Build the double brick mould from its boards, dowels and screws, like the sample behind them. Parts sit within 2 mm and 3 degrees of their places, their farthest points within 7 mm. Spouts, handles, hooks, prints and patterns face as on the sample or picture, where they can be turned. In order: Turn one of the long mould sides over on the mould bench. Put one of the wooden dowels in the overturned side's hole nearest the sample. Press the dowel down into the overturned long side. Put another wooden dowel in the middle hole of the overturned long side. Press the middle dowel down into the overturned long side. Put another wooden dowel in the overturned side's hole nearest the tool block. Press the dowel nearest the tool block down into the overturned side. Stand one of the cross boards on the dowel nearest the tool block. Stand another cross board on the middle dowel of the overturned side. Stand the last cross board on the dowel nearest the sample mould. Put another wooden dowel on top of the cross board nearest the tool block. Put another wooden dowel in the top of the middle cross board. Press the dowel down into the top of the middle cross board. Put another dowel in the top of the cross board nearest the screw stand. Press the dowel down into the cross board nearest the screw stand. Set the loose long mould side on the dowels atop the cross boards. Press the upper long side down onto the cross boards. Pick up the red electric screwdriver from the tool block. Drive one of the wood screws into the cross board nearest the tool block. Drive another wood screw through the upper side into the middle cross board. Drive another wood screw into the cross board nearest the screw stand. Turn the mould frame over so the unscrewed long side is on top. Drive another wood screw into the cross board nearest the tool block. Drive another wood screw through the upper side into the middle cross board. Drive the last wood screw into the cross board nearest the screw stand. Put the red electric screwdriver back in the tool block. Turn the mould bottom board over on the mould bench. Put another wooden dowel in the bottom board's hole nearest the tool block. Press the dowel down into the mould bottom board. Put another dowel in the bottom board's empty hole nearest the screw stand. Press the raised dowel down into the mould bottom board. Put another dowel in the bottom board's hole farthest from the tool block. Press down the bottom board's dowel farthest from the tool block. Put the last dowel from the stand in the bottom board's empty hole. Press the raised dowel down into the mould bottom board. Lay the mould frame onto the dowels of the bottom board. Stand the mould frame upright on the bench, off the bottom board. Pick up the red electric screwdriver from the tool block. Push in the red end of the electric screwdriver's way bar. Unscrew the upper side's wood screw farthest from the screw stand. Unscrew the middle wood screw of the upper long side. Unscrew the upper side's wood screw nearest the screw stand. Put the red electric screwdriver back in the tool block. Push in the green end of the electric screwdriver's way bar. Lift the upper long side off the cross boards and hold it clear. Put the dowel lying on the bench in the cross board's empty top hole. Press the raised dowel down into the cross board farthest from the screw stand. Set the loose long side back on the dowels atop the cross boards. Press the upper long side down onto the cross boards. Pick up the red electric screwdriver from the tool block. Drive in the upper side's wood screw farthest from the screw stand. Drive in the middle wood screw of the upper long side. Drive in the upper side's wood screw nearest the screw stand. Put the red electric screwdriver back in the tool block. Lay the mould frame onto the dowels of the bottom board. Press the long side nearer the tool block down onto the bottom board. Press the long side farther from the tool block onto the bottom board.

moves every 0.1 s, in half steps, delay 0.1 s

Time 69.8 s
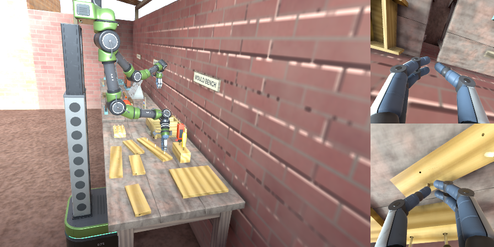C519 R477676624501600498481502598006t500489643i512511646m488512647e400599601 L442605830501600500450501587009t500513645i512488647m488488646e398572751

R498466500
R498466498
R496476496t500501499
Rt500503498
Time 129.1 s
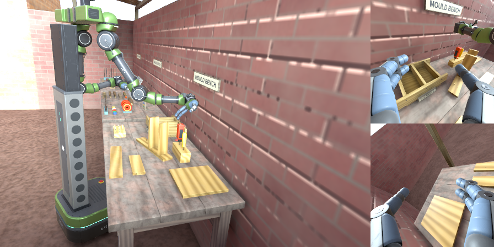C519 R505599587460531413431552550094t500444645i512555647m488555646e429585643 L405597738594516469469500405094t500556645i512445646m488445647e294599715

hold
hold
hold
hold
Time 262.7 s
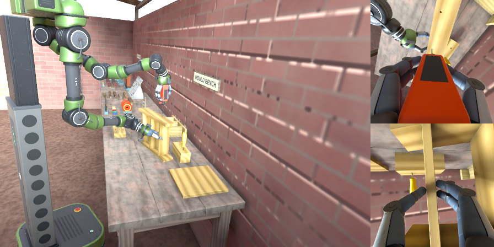C519 R468650614574550545449500586022t500478644i512516647m488516646e362600541 L468582618499600501572500570036t500526644i512474646m488474646e373552616

R473484492t500496501i500510500 L396500572498464502500
R473482490500502500500t500500501i500504500m500504500 L392516576498462502500
R471484486m500501500 L392524576498462502500
R469480484 L394530576500464502500
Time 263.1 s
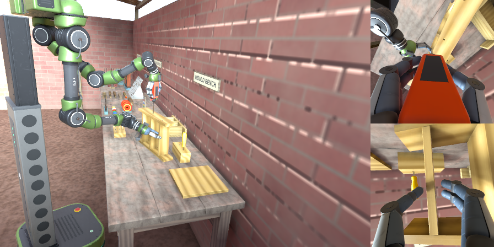C519 R464647612575549544450500586035t500474645i512526646m488526646e360599538 L452583629499600499557501582036t500526644i512474646m488474646e366563620

R469480482 L394534576500464502500
R475484487 L394538576500464502500
R486492493 L396540576500464502500
L398544578500464502500
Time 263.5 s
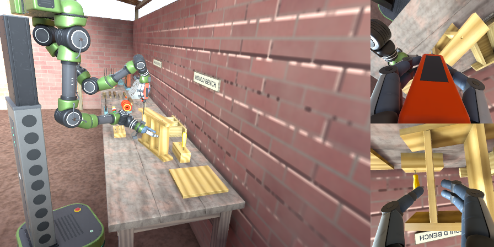C519 R459644610575550544450500586034t500474645i512526646m488525646e357599534 L434589642499600499539501592036t500526644i512474646m488474646e355575626

L400548578500464502500
L400550576500466502500
L402552574502466502500
L404554572502468502500
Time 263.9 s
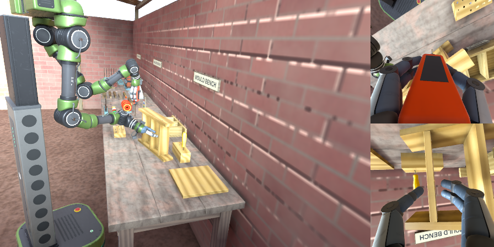C519 R459644610575550544450500586034t500474645i512526646m488525646e357599533 L418598656499600498519502598036t500526644i512474646m488474646e342584631

L404556574502468502500
L406558574500468500500
L408560571500468500500
L410562571502470500500
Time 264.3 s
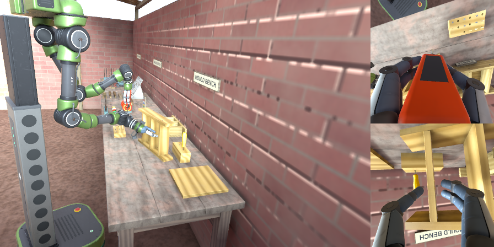C519 R459644610575550544450500586034t500474645i512526646m488525646e357599533 L401608669499600498499502600035t500526644i512474646m488474646e329591634

L412564569502470500500
L412566569502472500500
L414566567502472500500
L420564563502474500500
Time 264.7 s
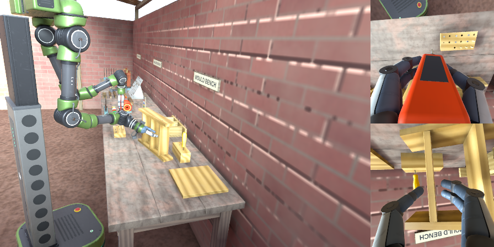C519 R459644610575550544450500586034t500474645i512526646m488525646e357599533 L386620681500600499481501598035t500526644i512474646m488474646e316596635

L431562556502476502500
L452560539502484502500
L473558522502490500500
L488538507
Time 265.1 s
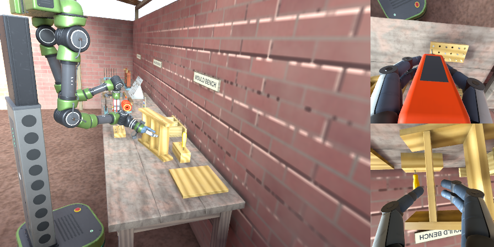C519 R459644610575550544450500586034t500474645i512526646m488525646e357599533 L375632690499600499469500595035t500526644i512474646m488474646e308598635

hold
L498502498
hold
hold
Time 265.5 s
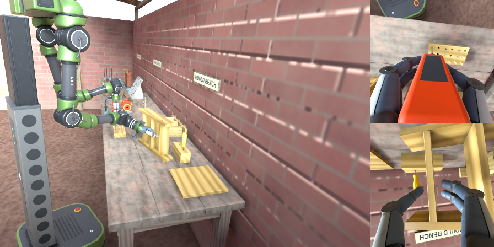C519 R459644610575550544450500586034t500474645i512526646m488525646e357599533 L375636691500600500467500595035t500526644i512474646m488474646e306598634

hold
hold
L500496498
R500500498
hold
L500496498
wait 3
L498508498
L498518498
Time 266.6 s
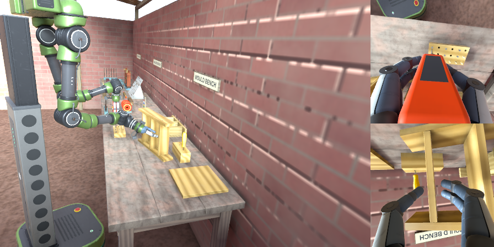C519 R459645610575550544450500586034t500474645i512526646m488525646e357599534 L375636691500600500467500595035t500526644i512474646m488474646e306598634

L498526498
L500524498
L500518498
L498514498
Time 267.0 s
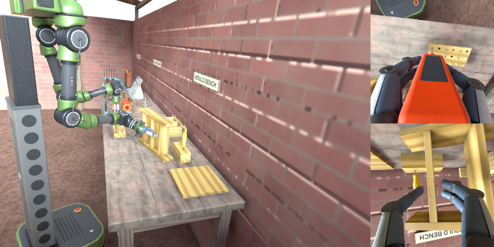C519 R459644610575550544450500586034t500474645i512526646m488525646e357599534 L375640691500600500467500595035t500526644i512474646m488474646e306598634

L498510498
L498510498
L498510498
L498510498
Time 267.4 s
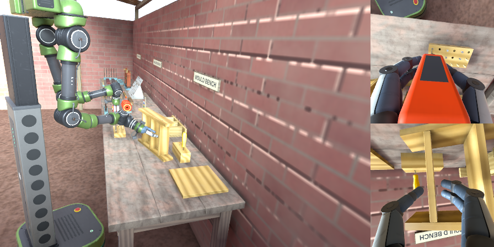C519 R459644610575550544450500586034t500474645i512526646m488525646e357599534 L375643691500600500467500595035t500526644i512474646m488474646e305598634

L498510498
L498512498
L498512498500500502500
hold
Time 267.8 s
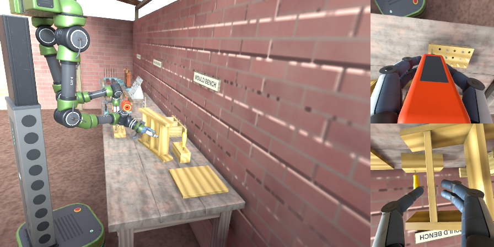C519 R459644610575550544450500586034t500474645i512526646m488525646e357599534 L375644691500600500467500595035t500526644i512474646m488474646e305598634

L496508498
L496502498
L496494498
L496480498
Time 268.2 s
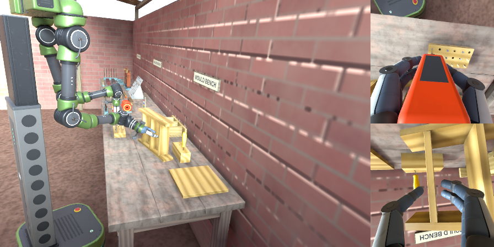C519 R459645610575550544450500586034t500474645i512526646m488525646e357599534 L375644691499600500467499595035t500526644i512474646m488474646e306598634

L496466498
L498452498
L498446498
L500442498
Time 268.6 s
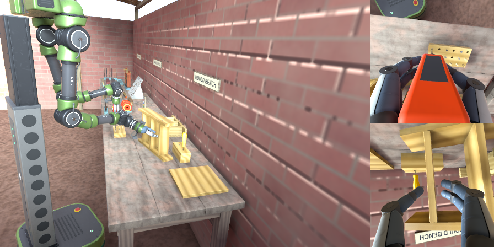C519 R459645610575550544450500586034t500474645i512526646m488525646e357599534 L375639691499600500467500595036t500526644i512474646m488474646e306598634

L500440500
L500442500
L498460500
L498478498
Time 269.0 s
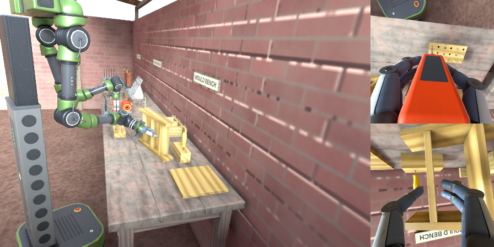C519 R459645610575550544450500586034t500474645i512526646m488525646e357599534 L375629691499600500467499595036t500526644i512474646m488474646e308598635

L498492498
hold
hold
R480482497500498500500 L529472480500516500500
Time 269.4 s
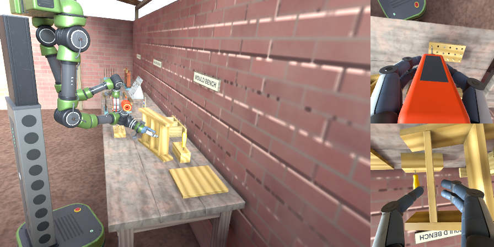C519 R459644610575550544450500586034t500474645i512526646m488525646e357599534 L375628691499600500467500595036t500526644i512474646m488474646e308598635

R462468498500496500500 L558446463500530500500
R451466511500494500500 L579422447500540498500
R449476527500492500500 L581416443500540500500
R453490545500492500500 L581414445500538500500
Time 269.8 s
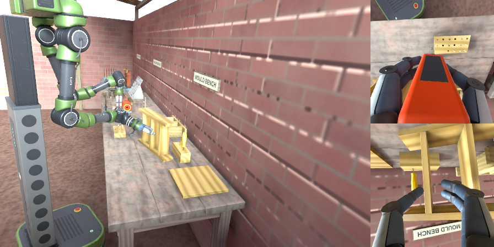C519 R453640611574550545448500585034t500474645i512526646m488525646e355598530 L385619685499600500484500599036t500526644i512474646m488474646e313596636

R457500557 L581412447500536500500
R466510562500494500500 L581412449500534498500
R470514564 L579410447500532498500
R473518560500496500500 L579410447500530498500
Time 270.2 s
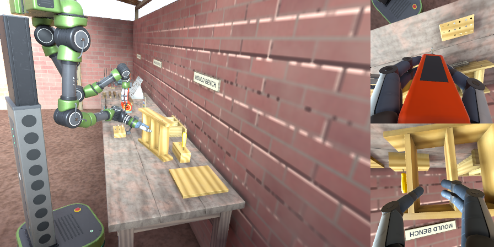C519 R447641621572550548445500583034t500474645i512526646m488525646e358599531 L399605676499600501505499600036t500526644i512474646m488474646e325593636

R477518557500496500500 L577410447498528500500
R481518551 L579410447498526500500
R483516545 L581412445500526500500
R488510531500498500500 L583416445500524498500
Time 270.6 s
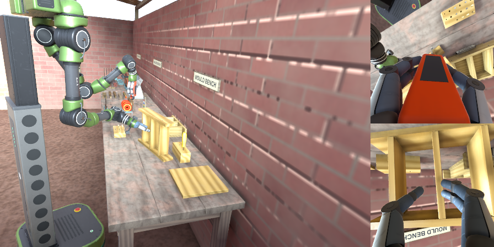C519 R443644631572550549443500582034t500474645i512526646m488525646e362599538 L414590666499600500522500597036t500526644i512474646m488474646e340586636

L583420443500522498500
L587424443500520498500
L589428439500518498500
L593438438500518500500
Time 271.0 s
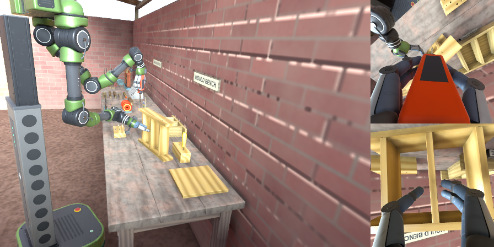C519 R442645634571550550443500582034t500474645i512526646m488525646e364600541 L431575655499600501536500593036t500526644i512474646m488474646e357572632

L596450436500516500500
L596466436500512498500
L589484441500508498500
L564514456
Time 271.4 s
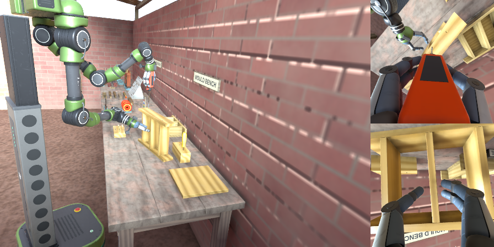C519 R442645633571550550443500582034t500474645i512526646m488525646e364599541 L446569646499600501543500590036t500526644i512474646m488474646e366563628

L535538474
L512538491
hold
hold
